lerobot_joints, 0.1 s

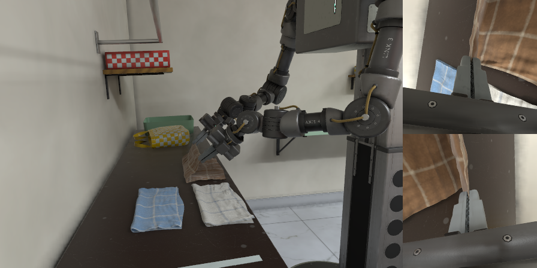R joints 4 28 -41 100 19 -49 -57, 528 -247 887, 75 -1 -66, 66 -1 75, 2. L joints 9 5 -44 87 6 -40 -59, 533 -12 887, 69 -39 -61, -66 1 -75, 2. Torso joints 928. Base. Camera 657 901 1162, -13 -97 -20, -99 14 -4
{"right_j1.pos": 4.4, "right_j2.pos": 27.5, "right_j3.pos": -40.8, "right_j4.pos": 99.8, "right_j5.pos": 18.5, "right_j6.pos": -49.2, "right_j7.pos": -57.0, "right_grip.pos": 2, "left_j1.pos": 9.5, "left_j2.pos": 4.7, "left_j3.pos": -43.6, "left_j4.pos": 86.6, "left_j5.pos": 5.6, "left_j6.pos": -39.7, "left_j7.pos": -59.2, "left_grip.pos": 2, "t1.pos": 927.8, "forward.pos": 0.0, "left.pos": 0.0, "turn_left.pos": 0.0}

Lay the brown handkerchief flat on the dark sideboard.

{"right_j1.pos": 2.8, "right_j2.pos": 27.7, "right_j3.pos": -41.5, "right_j4.pos": 99.4, "right_j5.pos": 19.9, "right_j6.pos": -47.6, "right_j7.pos": -57.4, "right_grip.pos": 3, "left_j1.pos": 7.8, "left_j2.pos": 4.9, "left_j3.pos": -44.7, "left_j4.pos": 86.3, "left_j5.pos": 7.9, "left_j6.pos": -38.6, "left_j7.pos": -60.1, "left_grip.pos": 3, "t1.pos": 927.8, "forward.pos": 0.2, "left.pos": 0.0, "turn_left.pos": 0.0}
